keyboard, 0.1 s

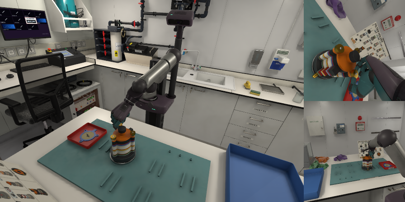R -147 499 623, -31 94 14, -42 0 -91, 9, tips 17 30 106, 18 64 107, 7 44 71, -10 40 63, -21 39 56. Base. Camera 661, 3 47 88, 100 -6 0

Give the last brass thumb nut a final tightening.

> d1 e4 x9 index 0 -1 0
